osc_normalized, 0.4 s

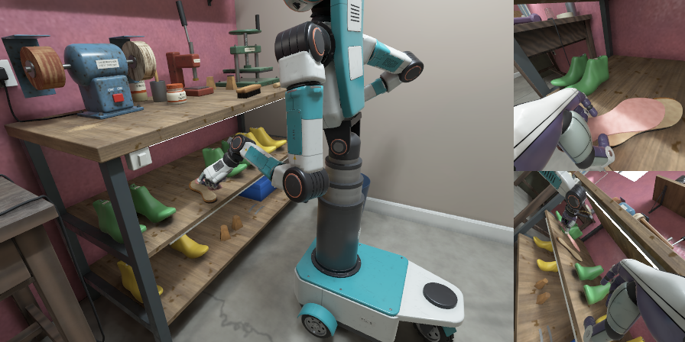R 289 -251 632, 47 11 -87, 64 64 42, 38, tips 15 9 115, 15 87 116, 7 36 86, -9 32 79, -18 32 70. L 457 180 544, 38 -22 -90, -48 -87 0, 15, tips 17 -23 105, 17 -74 106, 7 -33 70, -8 -29 64, -17 -31 57. Camera -234 876 1021, 51 -75 -41, -84 -54 -6

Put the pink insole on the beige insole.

[0.000, 0.000, 0.000, 0.000, 0.000, 0.000, 0.20, 0.000, 0.000, 0.000, 0.000, 0.000, 0.000, 0.000, 0.000, 0.000, 0.000, 0.000, 0.000, 0.000, 0.000, 0.000, 0.271, -0.116, -0.064, 0.000, 0.000, 0.000, 0.99, 0.000, 0.000, 0.000, 0.000, 0.000, 0.000, 0.000, 0.000, 0.000, 0.000, 0.000, 0.000, 0.000, 0.000, 0.000]
